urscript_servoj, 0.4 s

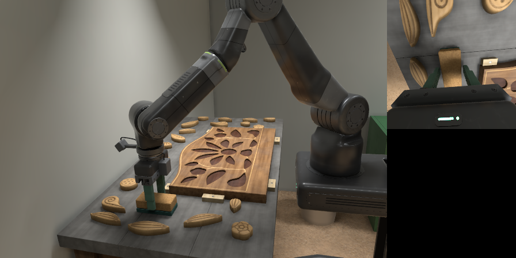R joints -40 50 76 0 54 40, 534 308 834, 0 0 -100, -1 -100 0, 57. Torso joints 412. Base. Camera 212 954 1259, 29 -90 -32, -96 -28 -7
servoj([-0.6904, 0.8676, 1.3226, 0.0041, 0.9510, 0.6973])
rq_move(123)
set_torso([0.412])
set_base([0.000, 0.000, 0.0000])

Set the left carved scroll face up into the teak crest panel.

servoj([-0.6644, 0.8638, 1.2268, 0.0037, 1.0519, 0.7958])
rq_move(106)
set_base([0.000, 0.000, 0.0005])
